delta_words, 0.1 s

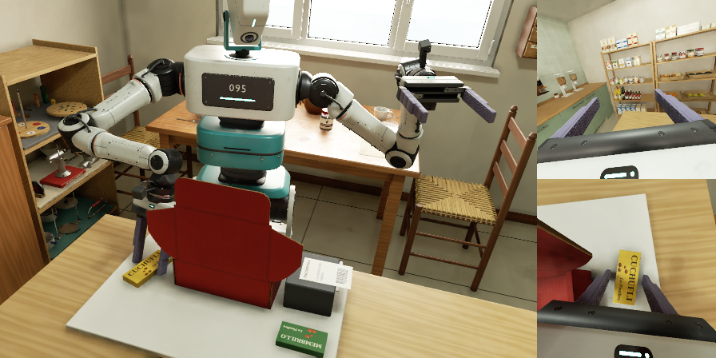R -256 701 807, -15 94 -31, -85 4 53, 73. L 394 280 803, 6 7 -100, -100 3 -6, 128. Base. Camera 733, 3 49 87, 100 -5 0

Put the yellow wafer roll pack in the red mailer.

R right 0 tipaway 0 close 32 L right 0 B500500500
